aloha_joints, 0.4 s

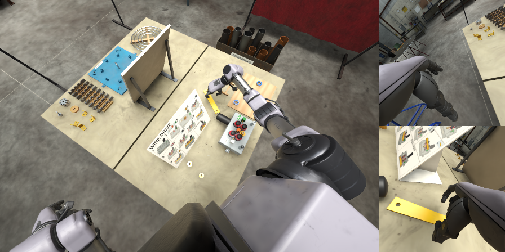R joints 15 39 68 74 -78 -79, 457 -478 57, 0 1 -100, 50 87 1, 30, tips 16 16 109, 24 78 111, 5 43 75, -11 40 66, -27 37 60. L joints -3 29 140 2 -109 49, 380 394 288, 0 0 -100, -78 -63 0, 96, tips 15 12 123, 26 -105 124, 5 -106 125, -16 -106 122, -40 -102 103. Torso joints 637. Base. Camera 199 -34 842, 24 -21 -95, -66 -75 0
[-0.055, 0.501, 2.442, 0.042, -1.906, 0.856, 1.00, 0.015, 0.012, 0.123, 0.026, -0.105, 0.124, 0.005, -0.106, 0.125, -0.016, -0.106, 0.122, -0.040, -0.102, 0.103, 0.257, 0.678, 1.179, 1.296, -1.363, -1.375, 0.31, 0.016, 0.016, 0.109, 0.024, 0.078, 0.111, 0.005, 0.043, 0.075, -0.011, 0.040, 0.066, -0.027, 0.037, 0.060, 0.637, 0.000, 0.000, 0.000]

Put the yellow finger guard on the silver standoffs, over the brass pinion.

[-0.056, 0.504, 2.442, 0.046, -1.906, 0.859, 1.00, 0.015, 0.012, 0.123, 0.026, -0.105, 0.124, 0.005, -0.106, 0.125, -0.016, -0.106, 0.122, -0.040, -0.102, 0.103, 0.305, 0.634, 1.073, 1.249, -1.367, -1.473, 0.30, 0.016, 0.016, 0.109, 0.024, 0.076, 0.110, 0.005, 0.043, 0.074, -0.011, 0.040, 0.065, -0.027, 0.038, 0.060, 0.637, 0.000, 0.000, 0.000]
